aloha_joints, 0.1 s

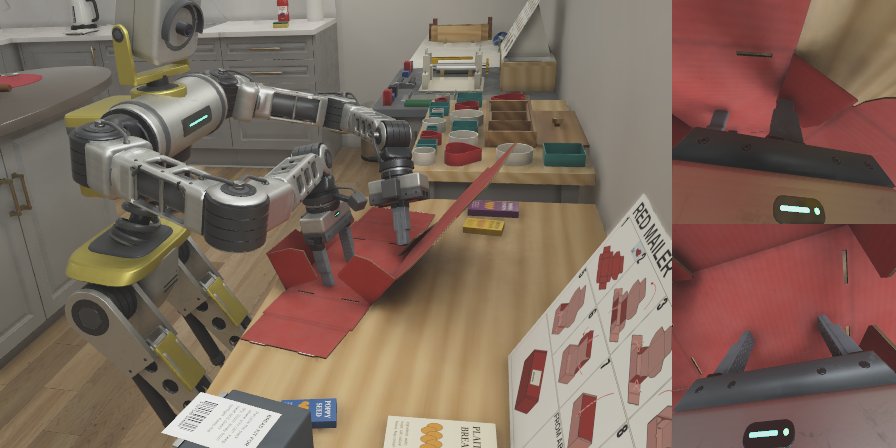R joints 80 25 -92 115 -112 90 -80, 386 -51 16, 20 -4 -98, -18 -98 0, 89. L joints 70 35 -75 96 -98 63 -48, 493 39 40, 17 -51 -84, 94 -17 29, 0. Torso joints 327. Base. Camera 678 -1076 570, -25 88 -40, 97 25 -5
[1.223, 0.616, -1.315, 1.677, -1.704, 1.099, -0.832, 0.00, 1.404, 0.439, -1.609, 2.000, -1.958, 1.572, -1.390, 0.81, 0.327, 0.000, 0.000, 0.000]

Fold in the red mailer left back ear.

[1.223, 0.616, -1.314, 1.673, -1.701, 1.099, -0.838, 0.00, 1.391, 0.441, -1.622, 1.991, -1.973, 1.557, -1.395, 0.81, 0.327, 0.000, 0.000, 0.000]
